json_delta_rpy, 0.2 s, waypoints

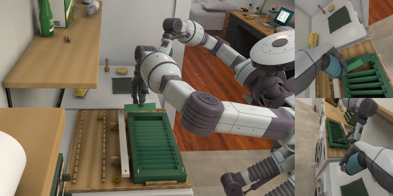R 554 -400 191, 0 -1 -100, 57 82 -1, 0, tips 22 51 153, 34 64 155, 9 63 154. L 702 -153 127, -2 41 -91, -28 87 40, 0, tips 22 -47 153, 31 -67 155, 7 -68 154. Base. Camera 873 1059 825, -14 -87 -48, -99 12 7

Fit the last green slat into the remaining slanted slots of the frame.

{"right": {"position": {"x": -0.1, "y": 0.1, "z": -0.7}, "thumb": {"thumb_x": 0.0, "thumb_y": 1.7, "thumb_z": -0.4}, "index": {"index_x": -0.8, "index_y": -1.7, "index_z": -0.6}, "middle": {"middle_x": 0.5, "middle_y": 0.1, "middle_z": -0.2}}, "left": {"position": {"x": -31.1, "y": -18.9, "z": -5.8}, "rotation": {"roll": 2.8, "pitch": 2.6, "yaw": -7.7}, "thumb": {"thumb_x": 2.1, "thumb_y": -25.0, "thumb_z": -10.1}, "index": {"index_x": -1.7, "index_y": 16.7, "index_z": -7.0}, "middle": {"middle_x": -0.6, "middle_y": 7.1, "middle_z": -3.5}}, "base": {"forward": -0.1, "left": 0.0, "turn_left": 0.0}}
